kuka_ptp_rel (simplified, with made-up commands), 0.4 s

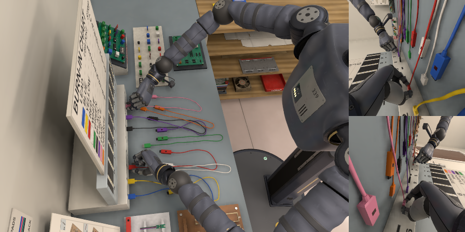R joints 63 46 -98 72 18 20 -13, 666 -196 41, 84 15 -51, -11 99 11, 2, tips 15 35 124, 16 59 126, 7 45 63, -10 43 56, -22 42 51. L joints 50 37 -79 89 14 -17 -17, 629 75 40, 82 2 -58, -5 100 -3, 1, tips 15 -35 124, 16 -59 125, 6 -44 70, -10 -40 62, -21 -40 56. Torso joints 721. Base. Camera 512 449 992, -3 -53 -85, -100 2 2

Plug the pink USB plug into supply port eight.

R: GRIP(0.0)
L: GRIP(0.0)
L: SET_middle({middle_x 0.1, middle_y -0.2, middle_z -3.6})
L: SET_ring({ring_x 0.2, ring_y -0.3, ring_z -3.4})
L: SET_little({little_x -0.7, little_y -0.8, little_z -2.9})
